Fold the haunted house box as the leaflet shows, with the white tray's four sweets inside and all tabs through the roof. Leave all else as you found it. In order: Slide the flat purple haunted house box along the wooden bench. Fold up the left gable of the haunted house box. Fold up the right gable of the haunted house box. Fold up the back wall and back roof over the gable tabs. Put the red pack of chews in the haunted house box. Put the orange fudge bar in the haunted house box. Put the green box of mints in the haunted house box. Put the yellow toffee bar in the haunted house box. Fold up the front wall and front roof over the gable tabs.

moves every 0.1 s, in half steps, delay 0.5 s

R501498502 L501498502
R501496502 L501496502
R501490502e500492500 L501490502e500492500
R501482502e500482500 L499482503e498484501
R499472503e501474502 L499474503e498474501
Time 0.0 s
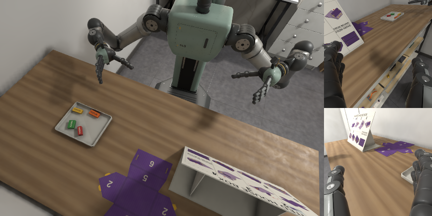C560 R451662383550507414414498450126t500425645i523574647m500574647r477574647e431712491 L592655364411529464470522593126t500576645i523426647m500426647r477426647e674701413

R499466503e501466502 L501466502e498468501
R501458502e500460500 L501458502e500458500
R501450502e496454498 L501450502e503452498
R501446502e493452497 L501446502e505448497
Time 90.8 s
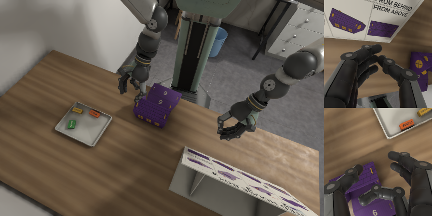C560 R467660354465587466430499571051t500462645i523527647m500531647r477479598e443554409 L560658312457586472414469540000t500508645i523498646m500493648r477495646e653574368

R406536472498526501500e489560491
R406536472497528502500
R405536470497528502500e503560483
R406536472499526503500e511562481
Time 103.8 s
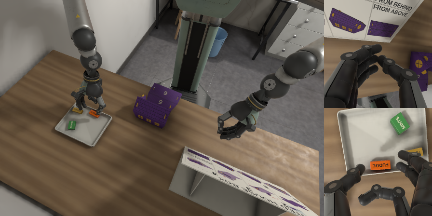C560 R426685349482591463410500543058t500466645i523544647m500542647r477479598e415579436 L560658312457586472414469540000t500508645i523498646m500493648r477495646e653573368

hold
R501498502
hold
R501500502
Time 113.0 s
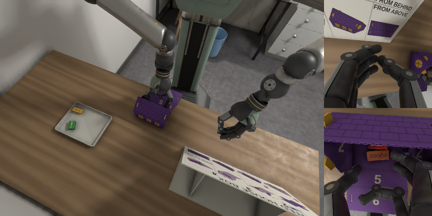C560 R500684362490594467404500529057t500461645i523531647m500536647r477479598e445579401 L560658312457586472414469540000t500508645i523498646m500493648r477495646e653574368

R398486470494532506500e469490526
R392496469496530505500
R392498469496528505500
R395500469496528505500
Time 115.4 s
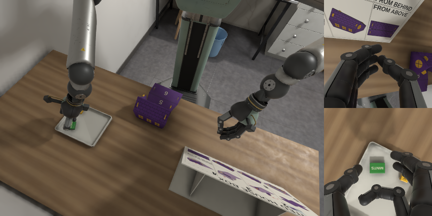C560 R403680334448585492486500599057t500461645i523531647m500536647r477479598e439584406 L560658312457586472414469540000t500508645i523498646m500493648r477495646e653573368

hold
hold
hold
Rt500508500i500508500m500502500
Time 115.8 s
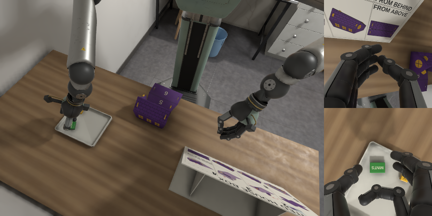C560 R403680334448585492485500599057t500461645i523531647m500536647r477479598e439584406 L560658312457586472414469540000t500508645i523498646m500493648r477495646e653573368

hold
hold
hold
hold
hold
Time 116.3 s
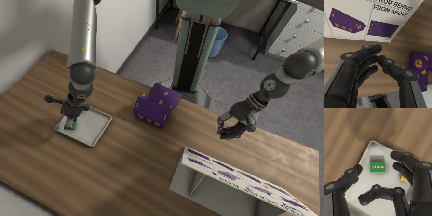C560 R404680334448585492485500599057t500461645i523531647m500536647r477479598e439584405 L560658312457586472414469540000t500508645i523498646m500493648r477495646e653573368

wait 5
R501496504
hold
hold
R499498503
hold
R499502503
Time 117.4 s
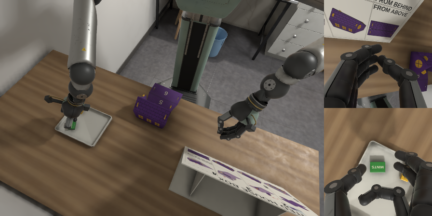C560 R404680334448585492485500599051t500468645i523539647m500538647r477479598e439584405 L560658312457586472414469540000t500508645i523498646m500493648r477495646e653573368

R502524499500494500500e505528497
R501546494500490500500e506546498
R499550496500490500500e509544496
R501540497e516528492
R501528502498496501500e512522492
R501518502
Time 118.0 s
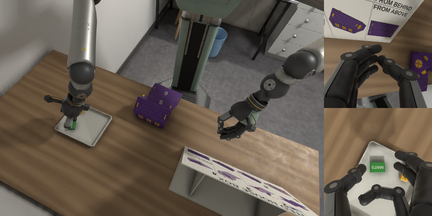C560 R403680334448585492485500599051t500468645i523539647m500538647r477479598e439584406 L560658312457586472414469540000t500508645i523498646m500493648r477495646e653573368

R501508504
R502506503
hold
hold
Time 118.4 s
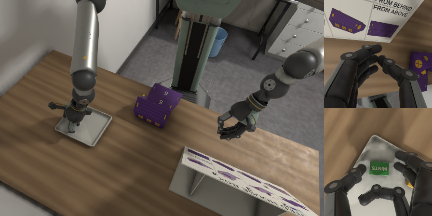C560 R404690332448585489479500598051t500468645i523539647m500538647r477479598e440592405 L560658312457586472414469540000t500508645i523498646m500493648r477495646e653574368

R502500503
R502494503t500501500
hold
R499494503
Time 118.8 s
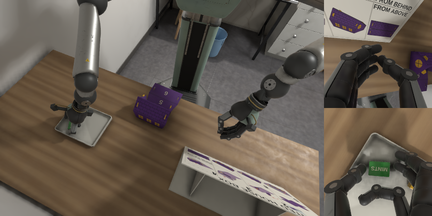C560 R404692332448584488478500598051t500468645i523539647m500537647r477479598e441593405 L560658312457586472414469540000t500508645i523498646m500493648r477495646e653573368

Rt500499500
Rt500499500
Ri500491500m500491500
Rm500495502
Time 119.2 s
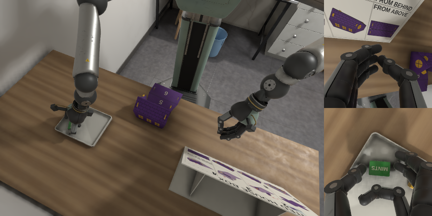C560 R404692332448585488478500598051t500469645i523539647m500538647r477479598e440593405 L560658312457586472414469540000t500508645i523498646m500493648r477495646e653573368

Ri500491500m500493501
R501498504i500493500m500492500
Rm500491499
Rm500491499
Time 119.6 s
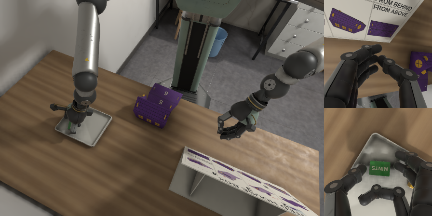C560 R404692332448585488478500598051t500469645i523539647m500538647r477479598e440592405 L560658312457586472414469540000t500508645i523498646m500493648r477495646e653573368

Rm500492500
Rt500501500m500492500
Rm500492499
Rt500503500m500492499
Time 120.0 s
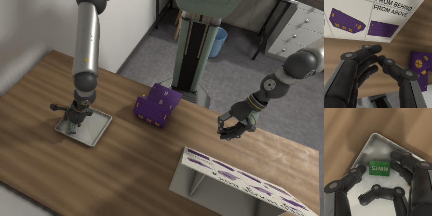C560 R404692332448585488478500598044t500469645i523529647m500530648r477479598e440592405 L560658312457586472414469540000t500508645i523498646m500493648r477495646e653573368

Rt500505499m500492498
Rt500506499m500493498
Rt500508498
R501494502
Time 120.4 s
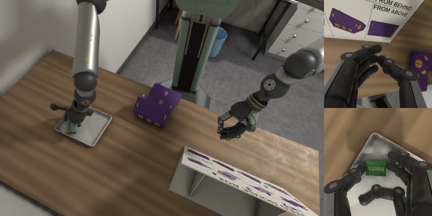C560 R404692332448585488478500598037t500468645i523526647m500523648r477479598e440592406 L560658312457586472414469540000t500508645i523498646m500493648r477495646e653573368

R502472503
R512448507500498500500
R540440516500490500500
R571444530502482499500
R586448534502476499500
R591450535502474499500
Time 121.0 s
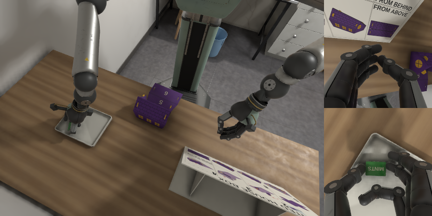C560 R404691332448585488478500598036t500468645i523526647m500522648r477479598e440592406 L560658312457586472414469540000t500508645i523498646m500493648r477495646e653573368

R593452534502476499500
R593452534502476499500
R591454535503474498500e500460507
R594454536503474498500e512446499
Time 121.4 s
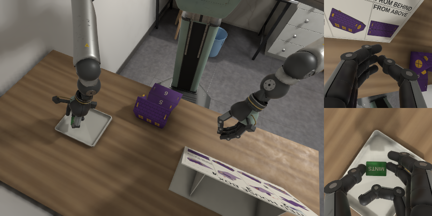C560 R412680336449585484471500596036t500469645i523526647m500523648r477479598e434583410 L560658312457586472414469540000t500508645i523498646m500493648r477495646e653573368

R595458537502476499500e520450491
R597466536502476499500e528446488
R599478537503474498500e534456482
R601488538503474498500e533476478
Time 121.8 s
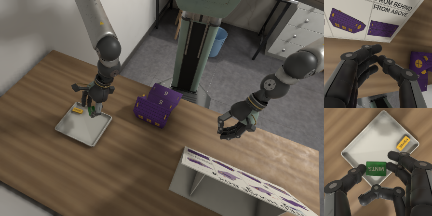C560 R432670343454585476453500588036t500469645i523526647m500523648r477479598e430574415 L560658312457586472414469540000t500508645i523498646m500493648r477495646e653573368

R602496540502476499500e541474472
R599498540501476497500e552470470
R599498540502476499500e554476469
R601500538502474499500e554490466
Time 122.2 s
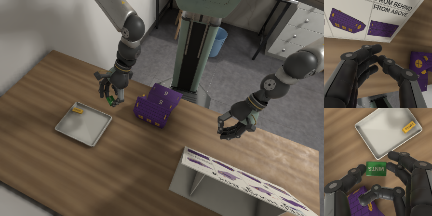C560 R453661350460586468437499578036t500469645i523526647m500523648r477479598e433563414 L560658312457586472414469540000t500508645i523498646m500493648r477495646e653573368

R599508540502472499500e553504464
R589522536503472498500e544524465
R564554527503472498500e522554468
R534582515501472497500e497572478
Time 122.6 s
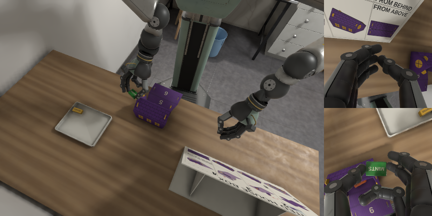C560 R475660358468587462423499564036t500469645i523526647m500523648r477479598e443556409 L560658312457586472414469540000t500508645i523498646m500493648r477495646e653574368

R510588508501476497500e483570490
R498570504499482498500
R497538502499490498500
R499510503
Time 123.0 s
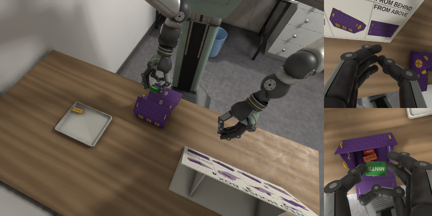C560 R496662366476588458412499547036t500469645i523526647m500523648r477479598e455556401 L560658312456586472414469540000t500508645i523498646m500493648r477495646e653574368

hold
hold
hold
hold
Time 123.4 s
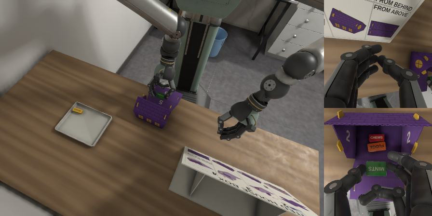C560 R501680368485588455405499531036t500469645i523526647m500523648r477479598e454570397 L560658312457586472414469540000t500508645i523498646m500493648r477495646e653573368

R497500502
hold
hold
hold
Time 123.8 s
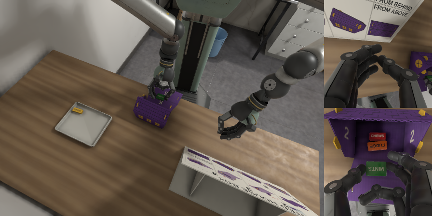C560 R501681368486588455404500529036t500469645i523526647m500523648r477479598e453571398 L560658312456586472414469540000t500508645i523498646m500493648r477495646e653573368

R497518492488500503500
R498534482478500507500
R498540482478500507500
R497538485482500505500
R496532491488500503500
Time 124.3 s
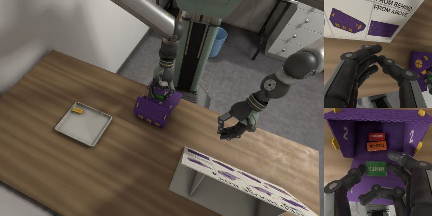C560 R501681368486588455404500529036t500469645i523526647m500523648r477479598e452572398 L560658312457586472414469540000t500508645i523498646m500493648r477495646e653573368

R496524493e493532500
R493512490e478524510
R491502487e476514514
R490498485e478502507
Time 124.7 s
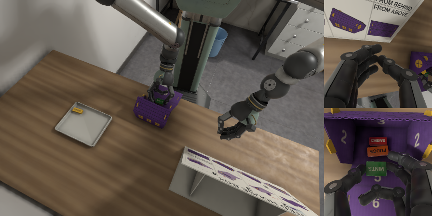C560 R501687364483582445404500529036t500469645i523526647m500523648r477479598e457578395 L560658312457586472414469540000t500508645i523498646m500493648r477495646e653573368

R490498485e482500509
R489498483e482500510
R492498484e480506509
R491500487e480512513
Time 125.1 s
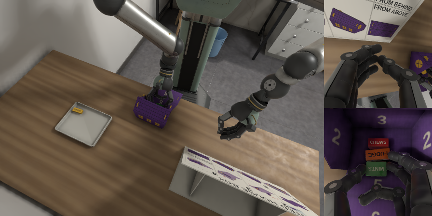C560 R500693362482579441404500529036t500469645i523526647m500523648r477479598e457585395 L560658312457586472414469540000t500508645i523498646m500493648r477495646e653574368

R492504491e483514511
Re489508505
R497500499
hold
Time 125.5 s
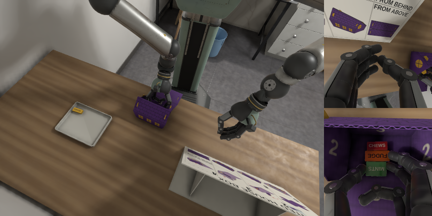C560 R498693358482579441404500529036t500469645i523526647m500523648r477479598e453586397 L560658312457586472414469540000t500508645i523498646m500493648r477495646e653574368

hold
Rt500494500m500506500
Rt500489500m500507500
Rt500486500m500508500
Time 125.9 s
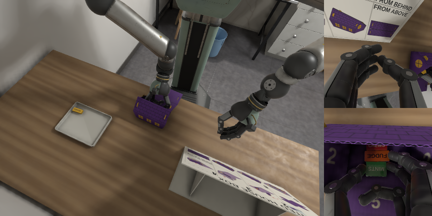C560 R497693355482579441404500529036t500469645i523526647m500523648r477479598e450588398 L560658312457586472414469540000t500508645i523498646m500493648r477495646e653573368

Rt500493500m500506500
Rt500501500m500506500
Rt500505500m500503500
Rt500505500m500500501
Rm500496500
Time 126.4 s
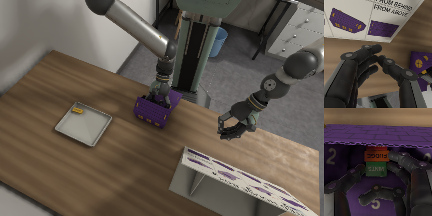C560 R496693355482579441404500529043t500465645i523526647m500526648r477479598e450588398 L560658312457586472414469540000t500508645i523498646m500493648r477495646e653573368

Rm500492500
Rm500491499
Rm500491499
Rm500495499
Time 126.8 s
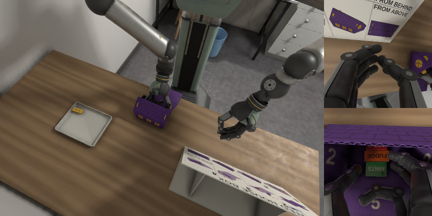C560 R496693355482579441404500529054t500460645i523526647m500532648r477479598e450588398 L560658312457586472414469540000t500508645i523498646m500493648r477495646e653573368

Rm500503500
Rm500506500
R499496503t500499500m500506499
R499484506502500499500m500505499
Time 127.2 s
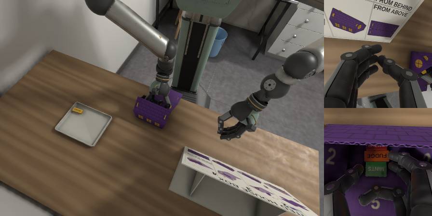C560 R496693355482579441404500529045t500463645i523526647m500526648r477479598e450588398 L560658312457586472414469540000t500508645i523498646m500493648r477495646e653573368

R501470512504500499500
R509460528512500497500
R519454543519502492500
R522442543519508492500
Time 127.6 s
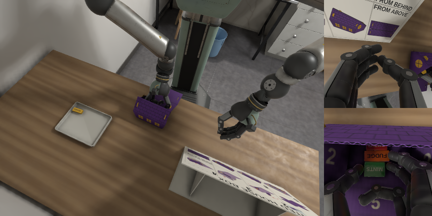C560 R496693355482579441404500529044t500463645i523526647m500525648r477479598e450588398 L560658312457586472414469540000t500508645i523498646m500493648r477495646e653573368

R517428537517514493500e518432495
R509410520511526495500e542390494
R494402506506538498500e556366501
R462416497504546499500e531390518
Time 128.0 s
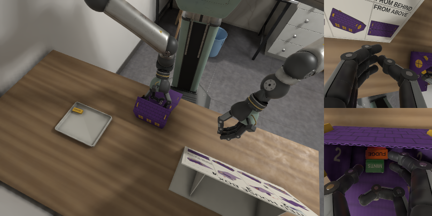C560 R497688358483582445404500529049t500463645i523526647m500529647r477479598e449584399 L560658312457586472414469540000t500508645i523498646m500493648r477495646e653573368

R428440490503550498500e487438531
R403470485501548497500e455482533
R393490485502542499500e448500530
R391498484502540499500e448508530
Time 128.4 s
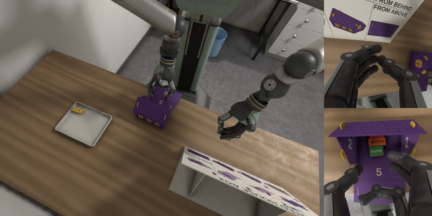C560 R500673365483588456408501539049t500462645i523526647m500530647r477479598e453568398 L560658312457586472414469540000t500508645i523498646m500493648r477495646e653573368

R393498485502540499500e454510528
R398502484502540499500e461514524
R396504485502540499500e466516521
R395514487502540499500e471522515
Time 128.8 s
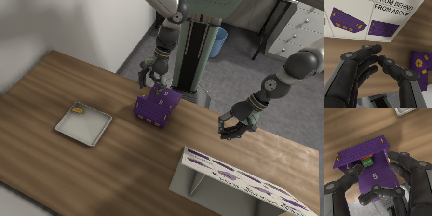C560 R487660363470589466428502569049t500462645i523526647m500530647r477479598e452552404 L560658312456586472414469540000t500508645i523498646m500493648r477495646e653574368

R396524485499540498500e477528508
R399534486499540498500e481536503
R401538485500540500500e485550496
R402538487502540499500e492550491
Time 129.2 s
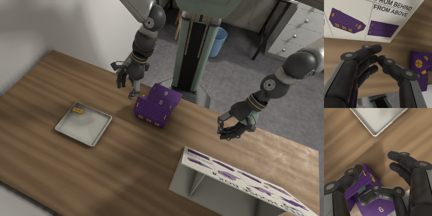C560 R463660359462590478452501588049t500462645i523526647m500530647r477479598e441554411 L560658312457586472414469540000t500508645i523498646m500493648r477495646e653573368

R402540487502540499500
R402540487500538500500
R405538487499538498500
R421530490499532498500
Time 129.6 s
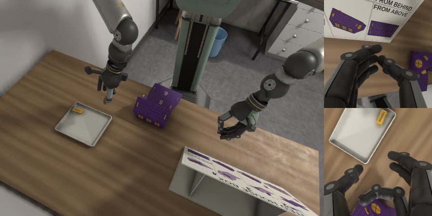C560 R440665356459591491481502598049t500462645i523526647m500530647r477479598e435560414 L560658312457586472414469540000t500508645i523498646m500493648r477495646e653573368

R438524494500526500500
R466512496
R490502499498504501500
hold
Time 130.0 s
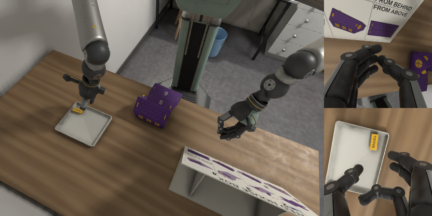C560 R418674353459591505512500599049t500462645i523526647m500530647r477479598e434571411 L560658312457586472414469540000t500508645i523498646m500493648r477495646e653574368

hold
R501498504
hold
Rt500512501i500508500m500498500
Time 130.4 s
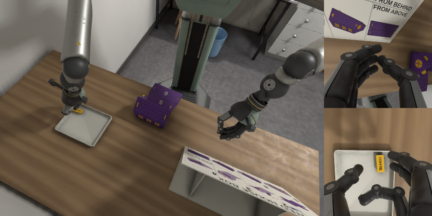C560 R405680351461591512530500595049t500462645i523526647m500530647r477479598e437579407 L560658312457586472414469540000t500508645i523498646m500493648r477495646e653573368

hold
Rt500512500
Rt500510500
hold
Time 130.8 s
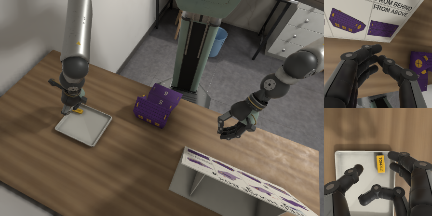C560 R405680351461591512530500595049t500462645i523526647m500530647r477479598e437579407 L560658312457586472414469540000t500508645i523498646m500493648r477495646e653573368

hold
hold
hold
hold
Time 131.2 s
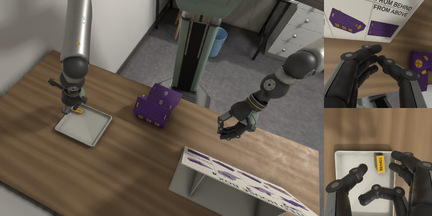C560 R405680351461591512530501595038t500472645i523533647m500528647r477479598e437579407 L560658312457586472414469540000t500508645i523498646m500493648r477495646e653573368

R501498502
hold
hold
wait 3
R502498503
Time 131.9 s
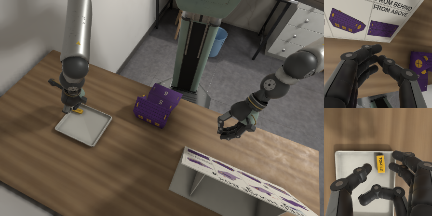C560 R405680350461591512530501595031t500479645i523534647m500528647r477479598e437579407 L560658312457586472414469540000t500508645i523498646m500493648r477495646e653573368

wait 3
R501522504
R501546504
R501548504
R499534503500498500500
R501524502
R501518504
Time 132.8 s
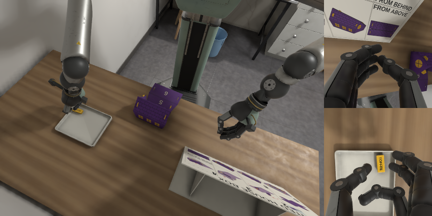C560 R405680350461591512530501595031t500479645i523534647m500528647r477479598e437579407 L560658312457586472414469540000t500508645i523498646m500493648r477495646e653573368

R501510504
hold
hold
R501496502i500501500
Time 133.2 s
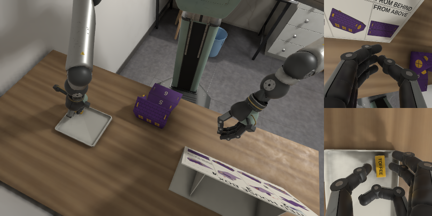C560 R405690351461591512530500596031t500479645i523534647m500528647r477479598e439585406 L560658312457586472414469540000t500508645i523498646m500493648r477495646e653573368

hold
R499496503
hold
hold
hold
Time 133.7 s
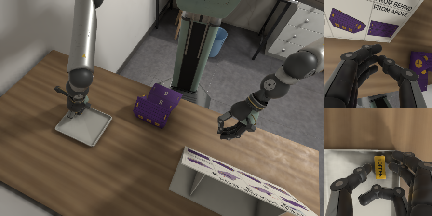C560 R405692351461591512530500596031t500479645i523534647m500528647r477479598e439587406 L560658312457586472414469540000t500508645i523498646m500493648r477495646e653573368

Ri500492500m500495502
Rm500494501
Ri500492500m500493500
Ri500493500m500491499
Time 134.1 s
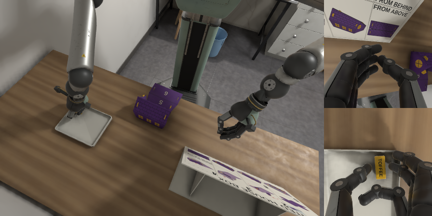C560 R405691351461591512529500596031t500479645i523535647m500528647r477479598e439587406 L560658312457586472414469540000t500508645i523498646m500493648r477495646e653573368

Rm500491499
Rm500492499
Rm500492498 Lm500504499
Rm500491498
Rt500500499m500491497
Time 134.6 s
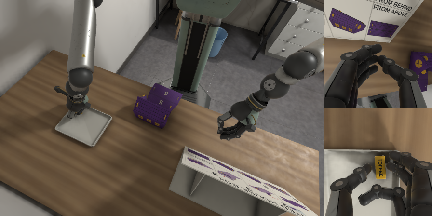C560 R405691351461591512530500596026t500479645i523528647m500523648r477479598e439587406 L560658312457586472414469540000t500508645i523498646m500493648r477495646e653573368

Rt500501498m500490496 Lm500504498
Rm500489496
Rt500505497m500490496
R501494502t500508497m500490496
